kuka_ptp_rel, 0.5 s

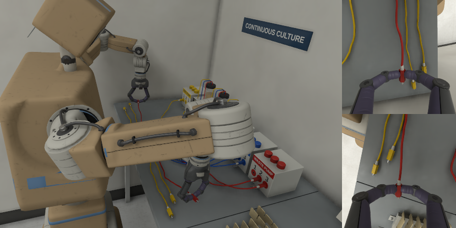R joints 113 29 -115 117 -69 10 157, 349 -218 48, -1 0 -100, 95 32 -1, 6, tips 0 -12 128, 0 11 130. L joints 123 66 -127 95 -81 11 107, 352 500 56, -2 1 -100, -99 15 2, 7, tips 0 18 130, 0 -5 131. Torso joints 424. Base. Camera 48 -714 635, 34 82 -46, 94 -35 7

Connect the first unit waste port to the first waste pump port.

R: PTP_REL {A1 3.24, A2 -5.45, A3 -2.77, A4 -14.45, A5 -3.00, A6 9.93, A7 -26.67}
R: GRIP(0.0)
L: PTP_REL {A1 -0.04, A2 -14.75, A3 -3.34, A4 -5.04, A5 2.41, A6 7.42, A7 -11.68}
L: GRIP(0.0)
L: SET_thumb({thumb_x 0.0, thumb_y -4.0, thumb_z -1.5})
L: SET_index({index_x 0.0, index_y 5.1, index_z -3.9})
